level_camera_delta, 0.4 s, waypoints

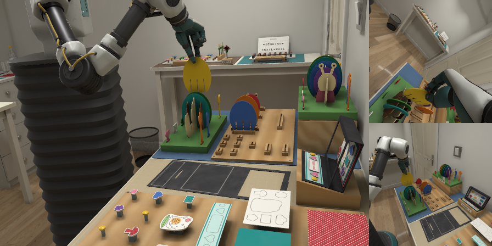R 15 149 1083, 23 97 -1, 31 -6 95, 0, tips 14 41 124, 24 53 126, 6 54 125, -10 42 56, -22 42 51. Base. Camera 383, -3 31 95, 100 9 0

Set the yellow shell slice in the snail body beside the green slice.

R499539500500500501501t502519492i498490496m500492496r500500500l500500500
